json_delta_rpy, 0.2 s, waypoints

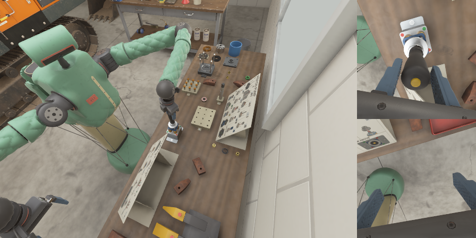R 507 -580 359, 0 0 -100, 0 -100 0, 110. L 648 53 236, 0 1 -100, 90 -43 0, 45. Base. Camera 968 -386 984, -30 48 -83, 90 42 -8

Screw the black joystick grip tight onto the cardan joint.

{"right": {"position": {"x": 0.2, "y": 0.2, "z": -0.1}}, "left": {"position": {"x": 0.5, "y": 0.1, "z": 0.0}, "rotation": {"roll": -0.1, "pitch": -0.3, "yaw": 1.1}}}
